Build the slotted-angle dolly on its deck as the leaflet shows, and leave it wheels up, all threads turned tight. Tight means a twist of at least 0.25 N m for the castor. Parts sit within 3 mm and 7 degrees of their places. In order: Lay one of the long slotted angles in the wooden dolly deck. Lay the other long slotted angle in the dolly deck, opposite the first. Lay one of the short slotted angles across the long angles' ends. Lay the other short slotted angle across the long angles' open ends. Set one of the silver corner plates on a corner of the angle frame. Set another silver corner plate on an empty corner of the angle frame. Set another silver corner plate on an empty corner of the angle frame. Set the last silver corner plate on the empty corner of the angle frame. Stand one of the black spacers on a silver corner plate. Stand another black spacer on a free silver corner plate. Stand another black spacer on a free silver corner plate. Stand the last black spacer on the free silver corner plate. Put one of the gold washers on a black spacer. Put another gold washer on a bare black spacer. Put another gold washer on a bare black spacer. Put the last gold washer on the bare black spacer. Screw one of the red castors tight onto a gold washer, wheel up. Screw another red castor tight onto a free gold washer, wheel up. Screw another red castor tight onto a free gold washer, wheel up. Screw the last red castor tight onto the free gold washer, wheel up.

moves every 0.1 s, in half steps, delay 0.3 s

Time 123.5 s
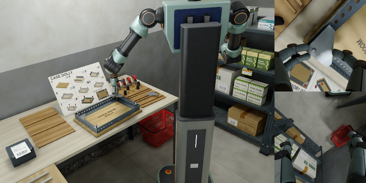C527 R648667683500600500400500500126t500425646i512574647m488574647e646628606 L448705642499600500491500400048t500535632i512467631m488471631e460617569

hold
L502500498
hold
hold
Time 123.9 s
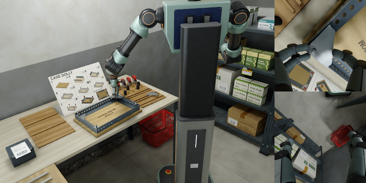C527 R648667683500600500400500500126t500425646i512574647m488574647e646628606 L448707642500600500491500400048t500535632i512467631m488471631e461618569

L502496502500494500500m500501500
L505496503500488500500t500499500i500499502m500498503
L503496504500490500500t500501502i500497504m500494505
L502494502t500502503i500497504m500492506
L502492498i500497504
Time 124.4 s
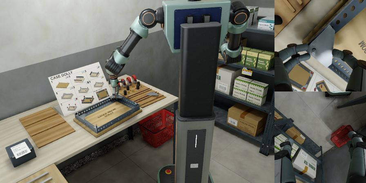C527 R648667683500600500400500500126t500425646i512574647m488574647e646628606 L449707642500600500494500400048t500535632i512468631m488471631e462618570

L501490494i500498503m500497502
hold
L501496496
hold
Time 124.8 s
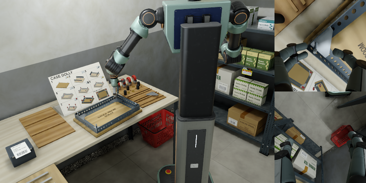C527 R648667683500600500400500500126t500425646i512574647m488574647e646628606 L449706643500600500498500400056t500537635i512464636m488463637e461618569

hold
L515478503502502500500
L536462510502504500500
L572476517500506500500
L607498527498510500500
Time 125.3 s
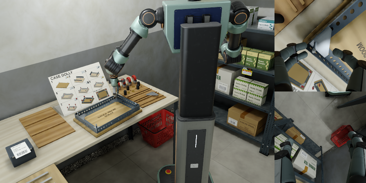C527 R648667683500600500400500500126t500425646i512574647m488574647e646628606 L449705642500600500498500400056t500537635i512463637m488463637e461617569

L625510536498512500500
L627510540500512500500
L627512540500512500500
L623512536500512500500
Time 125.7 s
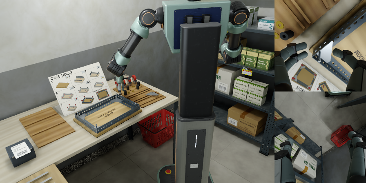C527 R648667683500600500400500500126t500425646i512574647m488574647e646628606 L462702646500600500493500400056t500537635i512463637m488463637e467622569

L625512536500512500500
L620512535500510500500
L618512533500510500500
L603512528500510500500
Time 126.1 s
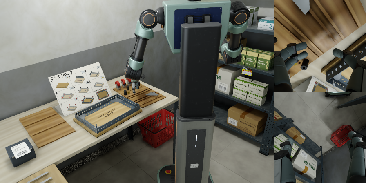C527 R648667683500600500400500500126t500425646i512574647m488574647e646628606 L489705655500600500484500401056t500537635i512463637m488463637e491633576

L575516521500508500500
L541520513
L515514503
hold
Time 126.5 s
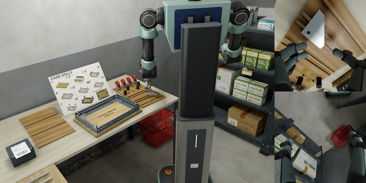C527 R648667683500600500400500500126t500425646i512574647m488574647e646628606 L513707662500600499477499403056t500537635i512463637m488463637e513636584

hold
L499498496
hold
hold
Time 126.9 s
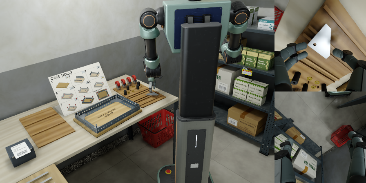C527 R648667683500600500400500500126t500425646i512574647m488574647e646628606 L519710664499600499475499403056t500537635i512463637m488463637e517635586

L500518498500502500500
L500538498
L500540498
L500532500
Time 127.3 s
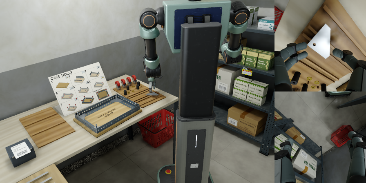C527 R648667683500600500400500500126t500425646i512574647m488574647e646628606 L519710664500600499475499403056t500537635i512463637m488463637e517635586

L500516500
hold
Li500497502
Lt500500501i500497502
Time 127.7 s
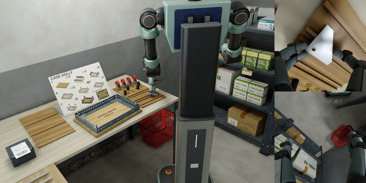C527 R648667683500600500400500500126t500425646i512574647m488574647e646628606 L519717665500600500474500403056t500537635i512465636m488463637e517635589

Lt500498499i500502495m500504494
Lt500495495i500504495m500505493
L497510494
Li500505498m500499501
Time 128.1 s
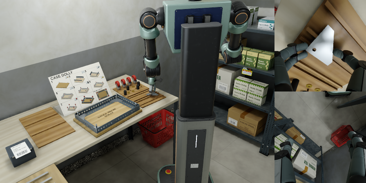C527 R648667683500600500400500500126t500425646i512574647m488574647e646627606 L519717665500600500474500403055t500537634i512465635m488463637e517635589

Lt500499502i500501500m500501500
Lt500498503i500502500m500503499
Lt500495503i500503500m500506498
Lt500494501i500505499m500506498
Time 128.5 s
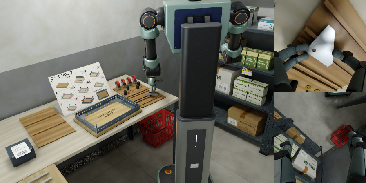C527 R648667683500600500400500500126t500425646i512574647m488574647e646628606 L519718664500600499474499403050t500534630i512468631m488467631e517635589

Li500506498m500507497
Lt500493498
Lm500507498
hold
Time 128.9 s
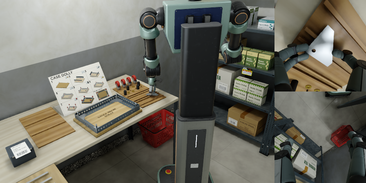C527 R648667683500600500400500500126t500425646i512574647m488574647e646628606 L519718664499600499474499403050t500534632i512468631m488467631e517635589

hold
Lt500494499i500505499m500506498
Lt500495499i500504499m500505498
L499502496i500503500m500504499
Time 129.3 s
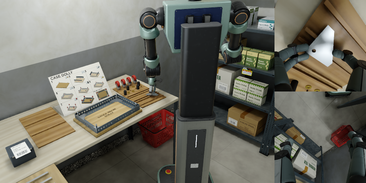C527 R648667683500600500400500500126t500425646i512574647m488574647e646628606 L519718664499600499474499403050t500535632i512468631m488468631e517635589

L499500496t500496500
L499494496i500502500m500503499
L497486496t500497500
L495466493500504498500t500497499
L489450484500512500500
L469452455502536500500
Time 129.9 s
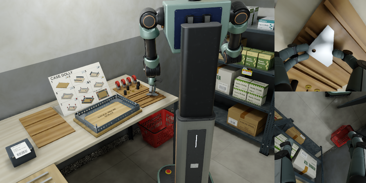C527 R648667683500600500400500500126t500425646i512574647m488574647e646628606 L519718664499600499474499403050t500535632i512468631m488468631e517635588

L449468424502558500500i500501500
L438478408500570500500
L436478404500574500500
L434478404500576498500
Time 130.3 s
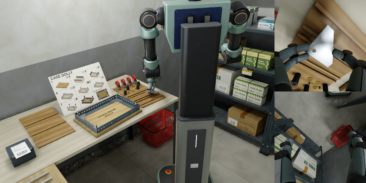C527 R648668683500600500400500500126t500425646i512574647m488574647e646628606 L516710660500600499463499407050t500535632i512469631m488468631e515636582

L434478406500576500500m500502500
L434478404500576500500
L438480408500574500500
L444480415500568500500
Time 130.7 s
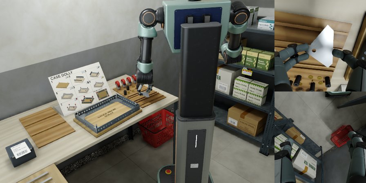C527 R648667683500600500400500500126t500425646i512574647m488574647e646628606 L503705640500600500421500439050t500535632i512468631m488468631e501635561

L452482426500560500500
L463492444498544500500
L477502466498528500500
L491504485
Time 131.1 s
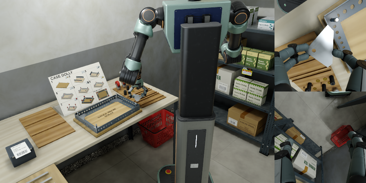C527 R648667683500600500400500500126t500425646i512574647m488574647e646628606 L490701621500600501401500488050t500535632i512468632m488468631e480623544

L497500494
L500498498
L500498498500500500500
hold
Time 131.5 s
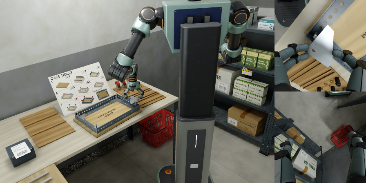C527 R648667683500600500400500500126t500425646i512574647m488574647e646627606 L484701613500600500401500511050t500535632i512468632m488468631e470615539

L501498496
L499502482500502500500
L496504468
L496504466502502500500
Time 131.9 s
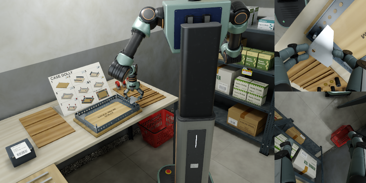C527 R648667683500600500400500500126t500425646i512574647m488574647e646628606 L484701613500600500401500511050t500535632i512468632m488468631e470615540

L497502472502502500500
L499502482
L501504492
L502504500
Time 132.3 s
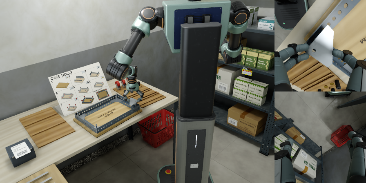C527 R648667683500600500400500500126t500425646i512574647m488574647e646628606 L483702608500600500401500513050t500535632i512468632m488468631e468612536

hold
hold
hold
hold
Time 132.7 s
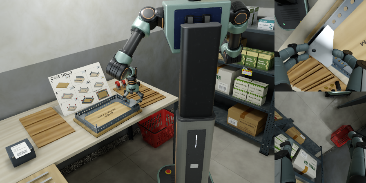C527 R648667683500600500400500500126t500425646i512574647m488574647e646627606 L483703606501600500401500513050t500535632i512468632m488468631e468611535

L499500496
hold
L500504498
L502508498
L502510498
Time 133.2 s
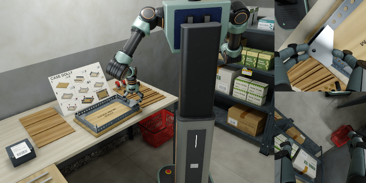C527 R648667683500600500400500500126t500425646i512574647m488574647e646628606 L483703606500600500401500513050t500535632i512468632m488468631e468611535

L502508498
L500508498
L500508500
L500510500
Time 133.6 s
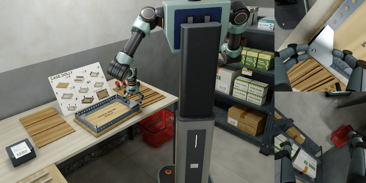C527 R648667683500600500400500500126t500425646i512574647m488574647e646628606 L483705606500600500401500513050t500535632i512468632m488468631e470612535

L500508498
L502504498
hold
hold
